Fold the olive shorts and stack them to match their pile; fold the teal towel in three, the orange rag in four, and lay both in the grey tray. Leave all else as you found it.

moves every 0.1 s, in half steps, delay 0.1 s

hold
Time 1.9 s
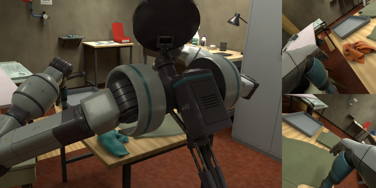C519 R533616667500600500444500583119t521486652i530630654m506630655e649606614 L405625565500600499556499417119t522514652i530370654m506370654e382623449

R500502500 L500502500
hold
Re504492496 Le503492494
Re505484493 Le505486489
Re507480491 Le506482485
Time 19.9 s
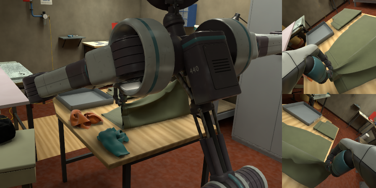C519 R566607667508599487444516581000t523554651i530571655m507565652e674543593 L478631608508599487556485418000t524448651i531430655m506435652e401584517

R464502554 L481502526498500498500
R467504546500500498500e460512539 L482502524
R481504528e473502525 L490502515500500498500
R493500511
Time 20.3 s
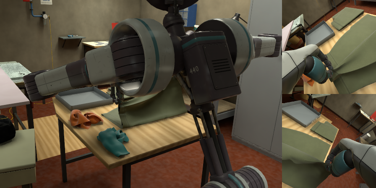C519 R558608678510598485444518581000t523554651i530571655m507565652e664547603 L474632614509598485555482419000t524448651i531430655m506435652e402583519

hold
hold
hold
hold
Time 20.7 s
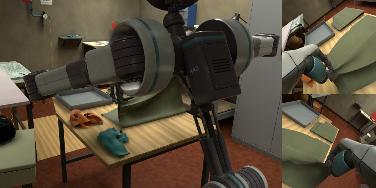C519 R557608679510598485444518581000t523554651i530571655m507565652e663547604 L474632615510598485555482419000t524448651i531430655m506435652e402583519

hold
hold
hold
hold
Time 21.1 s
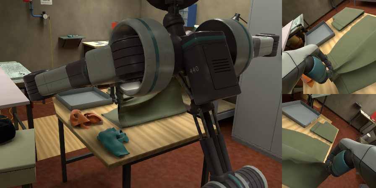C519 R557608679510598486444518581000t523554651i530571655m507565652e663547604 L474632615510598485555482419000t524448651i531430655m506435652e402583519

hold
hold
hold
hold
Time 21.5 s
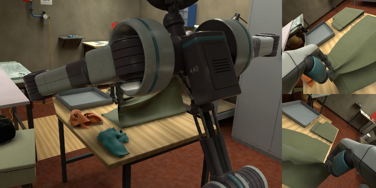C519 R557608679510598486444518581000t523554651i530571655m507565652e663547604 L474632615510598485555482419000t524448651i531430655m506435652e402583519

hold
hold
hold
hold
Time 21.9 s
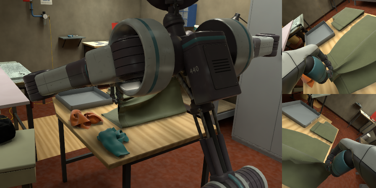C519 R557608679510598486444518581000t523554651i530571655m507565652e663547604 L474632615510598485555482419000t524448651i531430655m506435652e402583519

hold
hold
hold
hold
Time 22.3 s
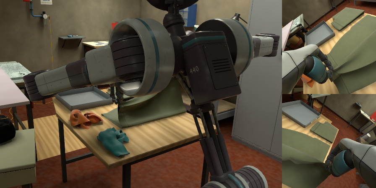C519 R557608679510598486444518581000t523554651i530571655m507565652e663547604 L474632615510598485555482419000t524448651i531430655m506435652e402583519

hold
hold
hold
hold
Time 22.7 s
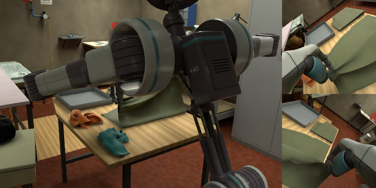C519 R557608679510598486444518581000t523554651i530571655m507565652e663547604 L474632615510598485555482419000t524448651i531430655m506435652e402583519

hold
R484506522498500500500 L491504511
R469514546498500498500 L482506524498500498500
R458522559496500498500 L477512531
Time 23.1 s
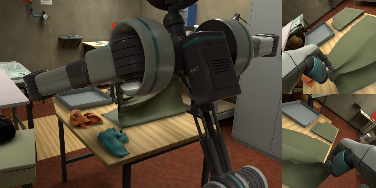C519 R556608681510598485444518581000t523554651i530571655m507565652e662547606 L473632615510598485555482419000t524448651i531430655m506435652e402583519

R458526561496500496500 L477514533498500498500
R462528558 L479514530496500498500e505494510
R464530554500500498500 L481514528e505494510
R463536552500502498500 L481516526498500498500e505500508
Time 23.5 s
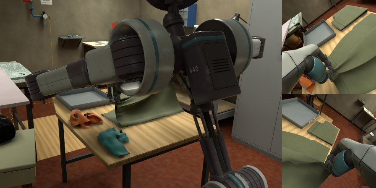C519 R547614693512598482445522580000t523554651i530571655m507565652e649552615 L469635622511598482555479419000t524448651i531430655m506435652e403582521

R465542550498500498500 L482520524498500498500e505506506
R467544548498500498500 L482522524498500498500e507506505
R469546546500500498500 L482524524498500498500e507506505
R472550541500500498500 L484526520498500498500e507506505
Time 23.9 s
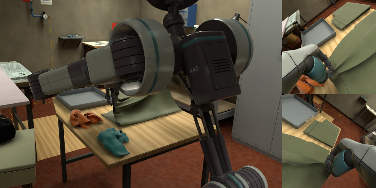C519 R540622704513597479445525580000t523554651i530571655m507565652e636556622 L465639627513597480555476420000t524448651i531430655m506435652e404583523

R476552537500500498500 L486526518498500498500
R477552533500500498500 L490526517498500498500
R481552526500500498500 L492526515
R484554522500500498500 L491528511500500498500
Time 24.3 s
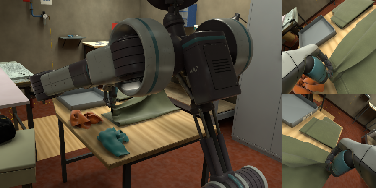C519 R535633712515596478445527579000t523554651i530571655m507565652e625561626 L462644631514596477554473420000t524448651i531430655m506435652e406584524

R486552520500500498500 L491526509498500498500
R490552517498500498500 L493526507498500498500
R491550513 L495524507498500498500
R495546509500500498500 L496524504
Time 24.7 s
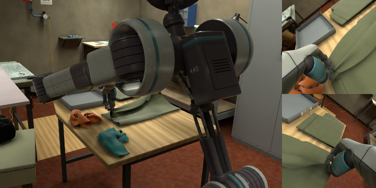C519 R532645716516596476446529579000t523554651i530571655m507565652e616566628 L461650634516596476554471421000t524448651i531430655m506435652e408587525

R497540506500500498500 L498520504500500498500
R498534504 L500518500
R498526502 L500514500
R500514502 L500506500500500500500
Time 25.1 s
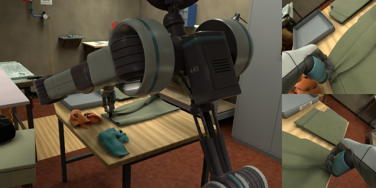C519 R531653717517595475446531578000t523554651i530571655m507565652e612570629 L460654634517595475553470421000t524448651i531430655m506435652e409589525

hold
hold
L500500500
hold
hold
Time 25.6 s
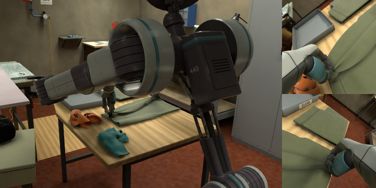C519 R531655717517595475446530579000t523554651i530571655m507565652e611571628 L460655634517595475553470421000t524448651i531430655m506435652e409589525

R496500504502500502500 L496500504502500502500
R493500509506500503500 L493502511507500505500e498492502
R491502511509500505500 L491502513509500507500
R489504513511500507500 L490502515511500507500
R490506515511502509500 L488502517511500507500
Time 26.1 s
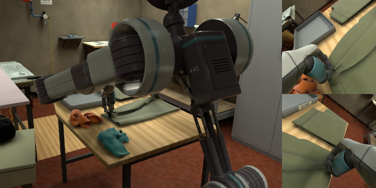C519 R530655719515597479445526580000t523554651i530571655m507565652e611571628 L459655636514597479554474420000t524448651i531430655m506435652e409588525

R490504515513502509500 L488502517511500509500
R490502515513500509500 L488502517513500509500
R490502515511500509500 L490504517513500507500
R491502513511500507500 L490502515511500507500
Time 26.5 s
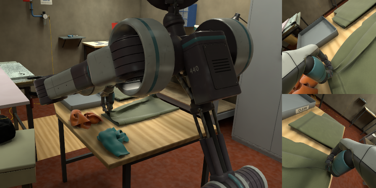C519 R527656723509599487445516582000t523554651i530571655m507565652e613572627 L456656641508599487555484418000t524448651i531430655m506435652e409589525

R493502511509500505500 L491502511509500505500
R496502504504500504500 L495502507504500504500
R498502502
hold
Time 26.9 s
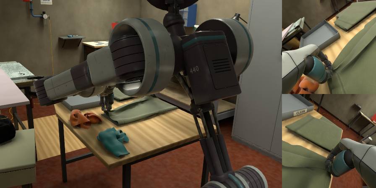C519 R525657725505600492444509582000t523554651i530570655m507565652e614573627 L454657643505600492556491418000t524448651i531430655m506435652e409590524

hold
hold
hold
R500500502506500503500e512494499 L498500502504500504500
R498500502511500507500 L497502506511500507500
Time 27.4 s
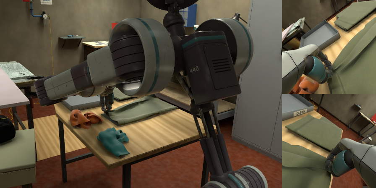C519 R525657725505600493444509582000t523554651i530570655m507565652e614573627 L454657643504600493556492418000t524448651i531430655m506435652e409590524

R496500502513500511500 L497502506513500509500
R496502502513500511500 L495502509515500510500e495502492
R498504504513500511500 L493504509515500510500
R496502502513500509500t502523490 L495504507513500509500t501476490
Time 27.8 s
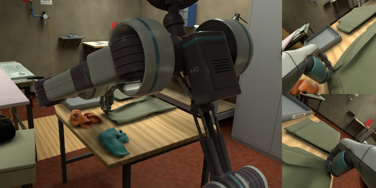C519 R525657726498600502444497583000t523554651i530570655m507565652e618573626 L453657646498600503556504417000t524448651i531430655m506435652e409591523

R496502502511500507500t501515494i499484494m500498499 L496502504509500505500t500484494i498515494m501502500
R498498502509500505500t499502500i499493498m499502501 L496500502507500505500t498497500i498506498m500497502
R498498504509500505500t498489502i499503500m499509502 L496500502507500505500t498510502i498497500m500491503
R498498504507500505500t498491502i499500500m500506502 L498500502507500505500t498508502i499499500m500494502
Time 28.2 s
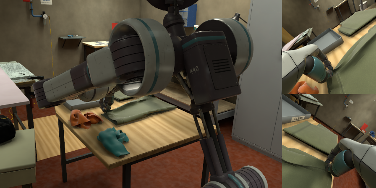C519 R524657727494599510444488582000t523553652i530571655m506567653e621575624 L452657647493599509556512418000t523449652i530429655m506433653e409592522

R498500502507500505500t499488501i500504499m500507501 L498500502506500503500t498512502i500495500m500492501
R498500502507500505500t500496501i500501500m500501500 L498500504506500503500t499504501i500498500m500499500
R498500502509500505500t500496500i500504500m500504500 L498500504507500505500t500504500i500496500m500497500
R496498502509500505500t500499500m500502500 L498498504507500505500t500500499i500499500m500500499
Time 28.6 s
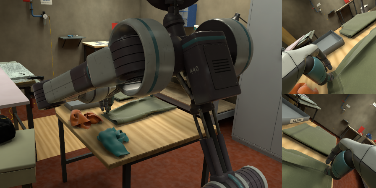C519 R523657728490598515445482581012t521541653i530573655m506574654e623576623 L451657648490599514556517419013t521459654i530426655m506425655e409593521

R496500502507500505500t500496500i500505500m500505500 L498498502507500505500t500504500i500496500m500496500
R498500502507500505500t500499500i500501500m500501500 L498500502506500503500t500501500i500499500m500499500
R498500504509500505500t500496500i500504500m500503500 L498500502506500503500t500504500i500496500m500496500
R498498504509500505500t500498500i500501500m500501500 L498500504506500503500t500502500i500499500m500499500
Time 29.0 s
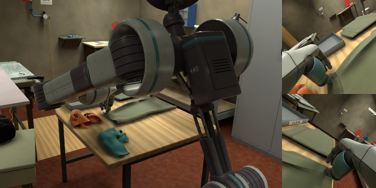C519 R522657729486597520446475580018t521539653i530577655m506578654e624577622 L451657649487597519555523420018t521461653i530423655m506423654e409594520

R498500502507500505500t500495500i500505500m500504500 L498500504507502505500t500505500i500496500m500495500e500498500
R498500502507500505500t500499500i500501500m500501500 L498500502507500505500t500502500i500499500m500498500
R498498504509500505500t500496500i500504500m500504500 L498498502507500505500t500504500i500496500m500496500
R498500502507500505500t500494500i500506500m500507500 L498502502506500503500t500506500i500493500m500494500
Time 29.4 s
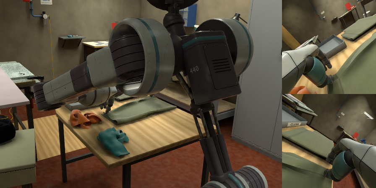C519 R522656730483595526447469579025t521535653i530581655m506581654e626579621 L450656650484596523554528421025t521465653i530420655m506419654e409594520

R500500502504500504500t500493500i500507500m500507500 L498500502t500507500i500493500m500493500
Li500495500
R500502500m500502500
hold
